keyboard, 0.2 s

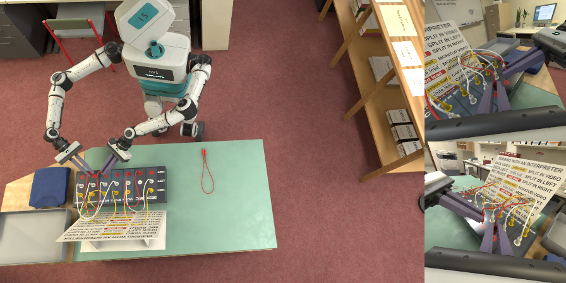R -589 1393 376, 63 50 -60, -69 1 -72, 10. L -521 1395 386, -60 49 -63, -72 0 69, 10. Base. Camera 1507, 2 93 37, 100 -2 0

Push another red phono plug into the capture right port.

R> f7 s1 x10 L> a1 f6 k1 x10
